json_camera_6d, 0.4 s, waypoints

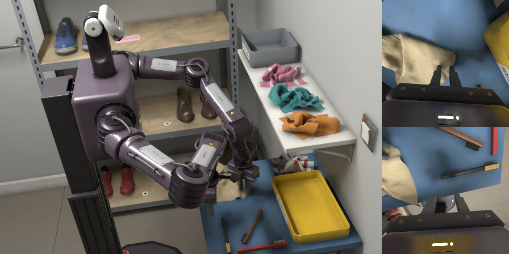R 72 284 1573, 9 82 57, -6 57 -82, 44. L 204 237 1710, 9 82 57, 79 29 -54, 19. Base. Camera 1207, -9 -82 -57
{"right": {"position": [0.072, 0.284, 1.573], "rotation": [0.995, -0.039, -0.095, -0.055, 0.573, -0.818], "gripper": 0.044}, "left": {"position": [0.204, 0.237, 1.710], "rotation": [0.600, -0.503, 0.622, 0.794, 0.285, -0.536], "gripper": 0.019}, "base": [0.000, 0.000, 0.000]}

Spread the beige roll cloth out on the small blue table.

{"right": {"position": [0.072, 0.285, 1.573], "rotation": [0.995, -0.039, -0.095, -0.056, 0.573, -0.818], "gripper": 0.044}, "left": {"position": [0.204, 0.246, 1.715], "rotation": [0.600, -0.503, 0.622, 0.794, 0.286, -0.536], "gripper": 0.019}, "base": [0.000, 0.000, 0.000]}
